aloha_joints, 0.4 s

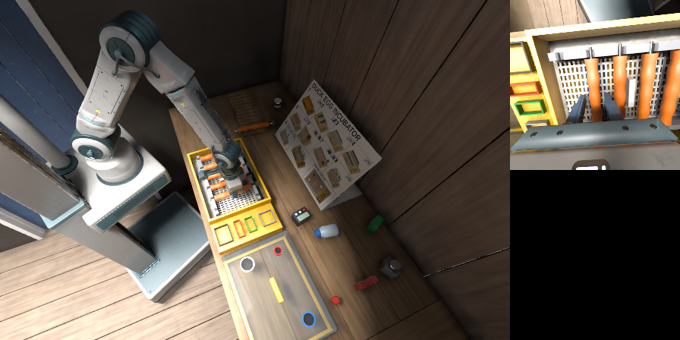R joints 45 32 -13 123 16 26 -46, 293 -344 76, 0 0 -100, 42 91 0, 34. Torso joints 545. Base. Camera 24 -708 881, 40 38 -83, 69 -73 0
[0.785, 0.563, -0.226, 2.149, 0.277, 0.455, -0.794, 0.31, 0.545, 0.000, 0.000, 0.000]

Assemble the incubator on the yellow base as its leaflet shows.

[0.602, 0.500, -0.268, 2.120, 0.247, 0.548, -0.606, 0.31, 0.545, 0.000, 0.000, 0.000]
